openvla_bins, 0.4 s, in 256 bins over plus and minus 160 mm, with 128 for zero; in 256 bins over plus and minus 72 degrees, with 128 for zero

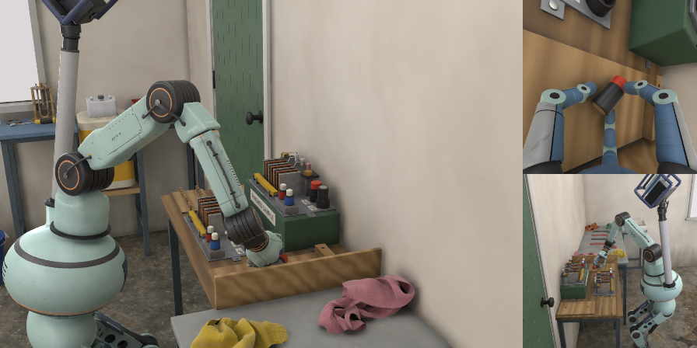R 39 237 1620, 32 46 83, 93 -32 -18, 47, tips 0 -31 147, 27 16 147, -28 16 146. Base. Camera 782, -1 -94 -33

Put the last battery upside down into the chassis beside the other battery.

128 129 127 127 128 128 38 128 131 127 126 126 127 131 126 127 128 128 128
